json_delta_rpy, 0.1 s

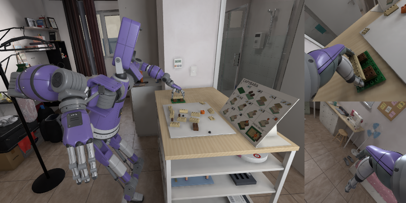R 207 -575 264, 0 0 -100, 54 -84 0, 96, tips 15 -12 123, 21 106 124, 4 106 125, -13 107 122. L 406 509 39, 2 1 -100, -97 -22 -2, 90, tips 14 4 124, 23 -102 125, 6 -101 125, -10 -43 56. Base. Camera 448 -852 553, -20 91 -38, 98 19 -6

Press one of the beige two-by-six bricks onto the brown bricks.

{"left": {"position": {"x": 0.3, "y": -0.2, "z": 3.9}, "grip": 0.78}}
